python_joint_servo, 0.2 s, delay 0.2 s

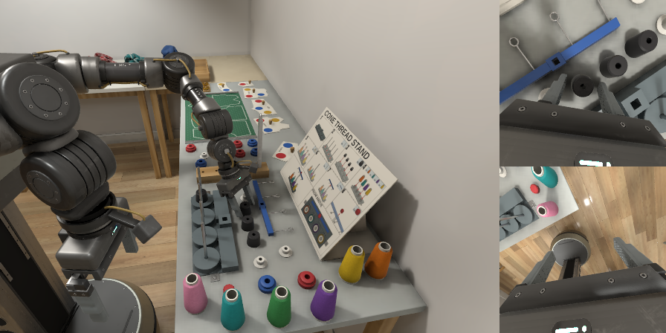R joints 126 39 -113 115 -78 25 163, 475 -280 267, 0 0 -100, 0 -100 0, 110. L joints 88 24 -114 83 -43 -10 -65, 652 153 22, 35 -22 -91, -53 -84 0, 58. Torso joints 698. Base. Camera 694 -550 675, -3 82 -57, 100 4 1
right.servo_j([2.191, 0.674, -1.979, 2.005, -1.369, 0.430, 2.847])
right.gripper.move(0.110)
left.servo_j([1.539, 0.421, -1.988, 1.447, -0.752, -0.172, -1.128])
left.gripper.move(0.058)
torso.move(0.698)
base.move(0.000, 0.000, 0.000)

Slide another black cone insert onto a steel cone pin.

left.servo_j([1.539, 0.422, -1.987, 1.447, -0.754, -0.171, -1.128])
left.gripper.move(0.029)
